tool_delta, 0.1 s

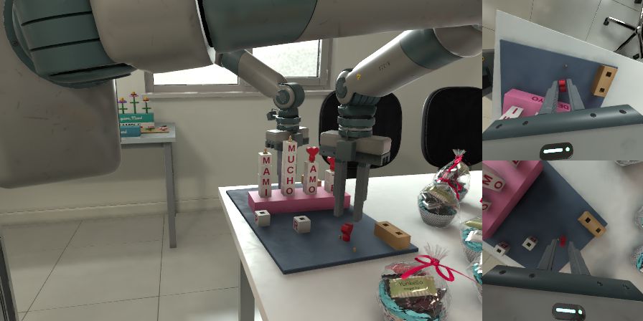R 224 294 680, 0 100 0, 74 0 -67, 30. L 132 332 974, 0 100 0, 80 0 60, 22. Base. Camera 1151, 0 26 97, 100 0 0

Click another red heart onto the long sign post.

R500500500 L500500500500500500478
